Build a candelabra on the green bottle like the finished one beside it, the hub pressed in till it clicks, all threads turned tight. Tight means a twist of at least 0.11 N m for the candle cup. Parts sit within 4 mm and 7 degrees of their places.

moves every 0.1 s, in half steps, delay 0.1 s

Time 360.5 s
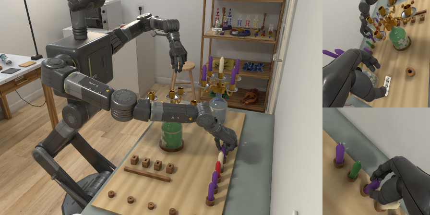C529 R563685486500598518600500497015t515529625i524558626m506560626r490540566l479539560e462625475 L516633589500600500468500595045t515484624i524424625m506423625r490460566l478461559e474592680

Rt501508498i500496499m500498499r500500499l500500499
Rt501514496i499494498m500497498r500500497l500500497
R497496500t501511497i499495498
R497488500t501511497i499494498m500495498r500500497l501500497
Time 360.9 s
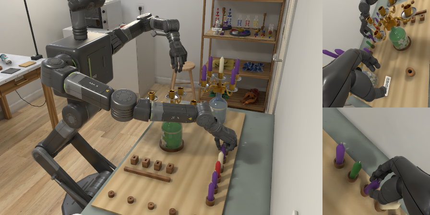C529 R563685486500598518600501497013t515531624i524558626m506560626r490540564l479539558e462625474 L516633589500600500468500595045t515484624i524424625m506423625r490460566l478461559e474592680

R497476500i499493498r500500497l501501498
R497464497r500500497l501501498e499476487
R495452497m499494498r500500497l500500498
R481428503t502511497r500500497l500500498
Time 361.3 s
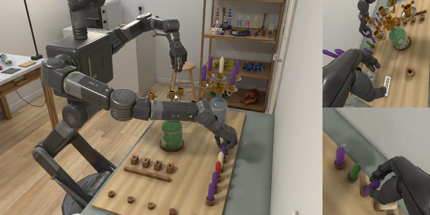C529 R563681486500598518600501497013t515531624i525557626m507560625r490540561l479540555e461623473 L516633589500600500468500595045t515484624i524424625m506423625r490460566l478461559e474592680

R458408510500498500500t502512497l500500498
R431392512499498498500i498493498m500494497r500501497l500501498
R408384516t502514496l500501498
R397384518500498497500i498492497e431438414
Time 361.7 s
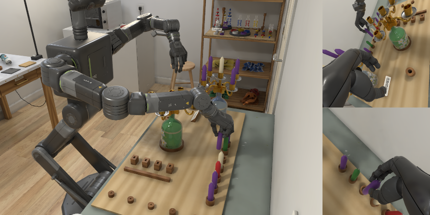C529 R554662488501599517600499498012t515531624i524557626m506559625r490541558l479541552e452613455 L516633589500600500468500595045t515484624i524424625m506423625r490460566l478461559e474592680

R394384518r499501499l500501499
R392386519
R392386525500500500500
R392390531499500498500r500502499
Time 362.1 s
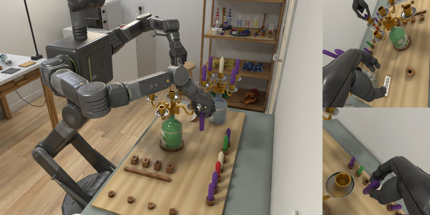C529 R536643491503599517600498498012t515531624i524557626m506559625r490542556l478542551e442604445 L516633589500600500468500595045t515484624i524424625m506423625r490460566l478461559e474593680

R391394539e448446471
R389404552500500500500e460448482
R389414567500500500500e472448492
R391436585500500500500e486450502
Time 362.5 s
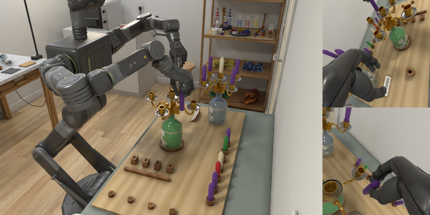C529 R512620500505599516600496498012t515531624i524557626m506559625r490543556l478542551e430591438 L516633589500600500468500595045t515484624i524424625m506423625r490460566l478461559e474592680

R395456599
R402484609
R411504612
R434522589
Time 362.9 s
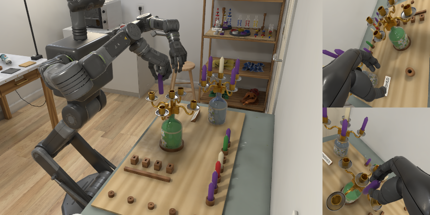C529 R492614520505599516600495498012t515531624i524557626m506559625r490543556l478542551e434583443 L516633589500600500468500595045t515484624i524424625m506423625r490460566l478461559e474593680

R458526558500500500500
R480518528
hold
R499500498
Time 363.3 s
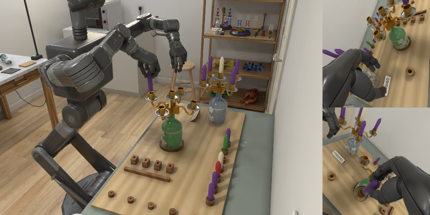C529 R485618531506599515600495497012t515531624i524557626m506559625r490543556l478542551e438582447 L516633589500600500468500595045t515484624i524424625m506423625r490460566l478461559e474593680

hold
hold
hold
hold
R500498500
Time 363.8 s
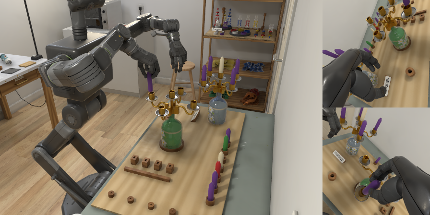C529 R485618531505599515600495498012t515531624i524557626m506559625r490543556l478542551e439582447 L516633589500600500468500595045t515484624i524424625m506423625r490460566l478461559e474593680

hold
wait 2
R499500496
R500504497
R500506497500500497500
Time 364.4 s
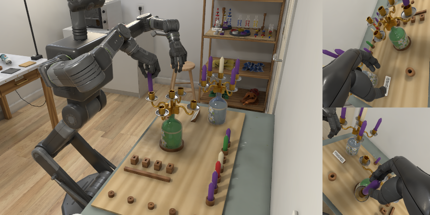C529 R485618531505599515600495498012t515531624i524557626m506559625r490543556l478542551e439582447 L516633589500600500468500595045t515484624i524424625m506423625r490460566l478461559e474593680

R499508498
R499508498
R499510498
R499510498
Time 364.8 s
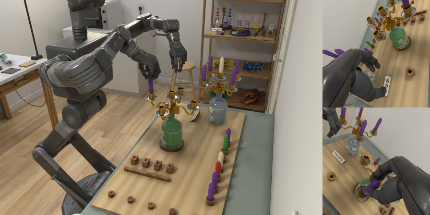C529 R485620531506599515600494498012t515531624i524557626m506559625r490543556l478542551e439583447 L516633589500600500468500595045t515484624i524424625m506423625r490460566l478461559e474593680

R497510497
R497510497
R499510498
R499510498
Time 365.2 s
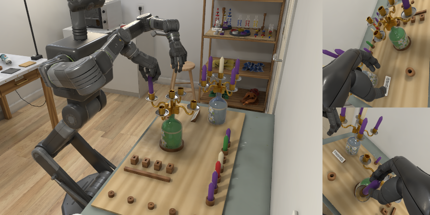C529 R485622531506599515600494498012t515531624i524557626m506559625r490543556l478542551e439585446 L516633589500600500468500595045t515484624i524424625m506423625r490460566l478461559e474593680

R499510498
R500510497
R500510497t503514496
R497508497e497496500
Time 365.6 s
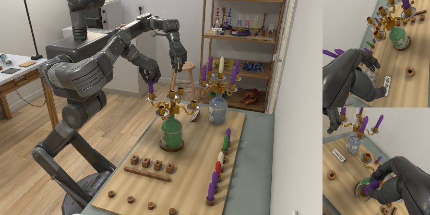C529 R486625531506599515600494498012t515531624i524557626m506559625r490543556l478542551e440586446 L516633589500600500468500595045t515484624i524424625m506423625r490460566l478461559e474593680

Re498496501
hold
hold
hold
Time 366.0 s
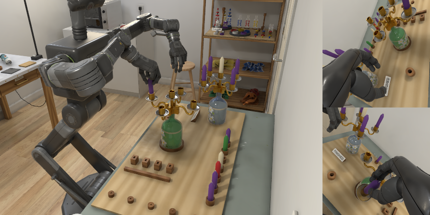C529 R485626531506599515600494498012t516531624i524557626m506559625r490543556l478542551e439586446 L516633589500600500468500595045t515484624i524424625m506423625r490460566l478461559e474592680

R499498498t502511497i498494498m500495498
Rt501504499i499498499m500498499
Rt500499500i500501500m500501500
R499496498t500499500i500501500m500502500
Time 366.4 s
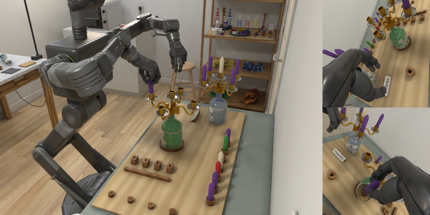C529 R485626531506599515600494498014t516529625i524558626m507560625r490543556l478542551e440586446 L516633589500600500468500595045t515484624i524424625m506423625r490460566l478461559e474592680

R499486498t500498500i500502500m500502500
R497474497t500498500i500502500m500502500
R497460497t500495500i500507500m500506500r500499501l500499501
R500450494t500490500i500514500m500511500r500499502l500500503
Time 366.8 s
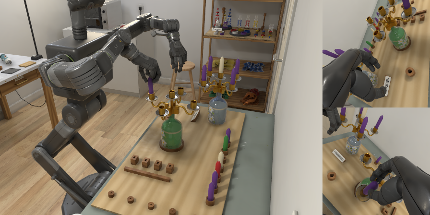C529 R485622531506599515600494498019t516527625i524560626m507562625r490543556l478542551e439584446 L516633589500600500468500595045t515484624i524424625m506423625r490460566l478461559e474592680

R506448476t499493500m500510500r500498506l500499504
R516454452497498500500t499497500r500499504l501497504
R538480419496498501500r500498506l501498505
R562510401496498501500r500499505e457532463
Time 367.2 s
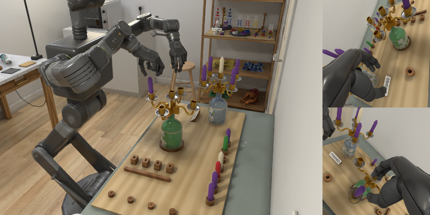C529 R489613522506599514600494499038t515520625i524573626m507573625r490541562l478539556e433583443 L516633589500600500468500595045t515484624i524424625m506423625r490460566l478461559e474592680

R582538397494496502500
R595554404494496502500r500500502l500500502
R601564418494494502500
R603572426493494501500
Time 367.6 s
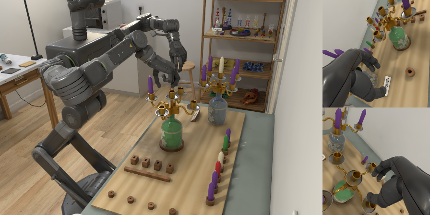C529 R507623503503599510600497502038t515520625i524574626m507573625r490540566l478539560e431592439 L516633589500600500468500595045t515484624i524424625m506423625r490460566l478461559e474593680

R603574432493494501500e529538512
R604578436493494501500e538538520
R605582441494492500500e544538526
R603586445494492500500e550542533
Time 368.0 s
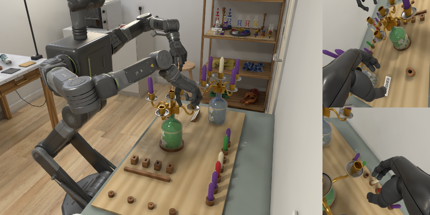C529 R525636491501600507600498506038t515520625i524574626m507573625r490540566l478539560e435598441 L516633589500600500468500595045t515484624i524424625m506423625r490460566l478461559e474592680

R600588445493492498500e554542541
R596590446492490499500
R592596447493490501500
R581598450494492500500
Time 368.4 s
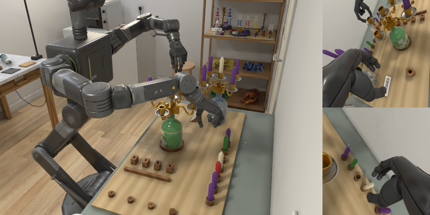C529 R548657478499600501599500513038t515520625i524574626m507573625r490540566l478539560e449609452 L516633589500600500468500595045t515484624i524424625m506423625r490460566l478461559e474592680

R562590459496494498500
R540574470
R519554486
R506536498
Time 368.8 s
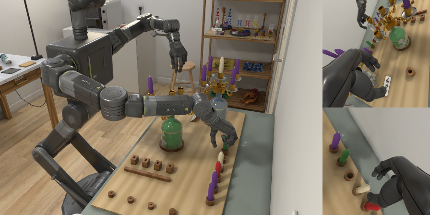C529 R557671472499600500599501516038t515520625i524574626m507573625r490540566l478539560e456616461 L516633589500600500468500595045t515484624i524424625m506423625r490460566l478461559e474593680

R498516501
hold
hold
hold
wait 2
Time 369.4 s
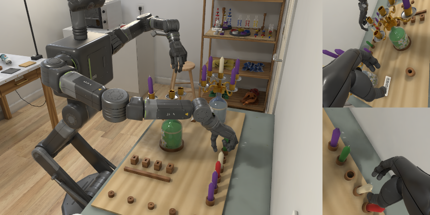C529 R557675472500600500599500516038t515520625i524574626m507573625r490540566l478539560e456619463 L516633589500600500468500595045t515484624i524424625m506423625r490460566l478461559e474592680

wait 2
R497514500t500506500i499493500m500495500
R499530498
R497540500t500506500i500493500m500495500
R497538500t500505500i500493500m500495500
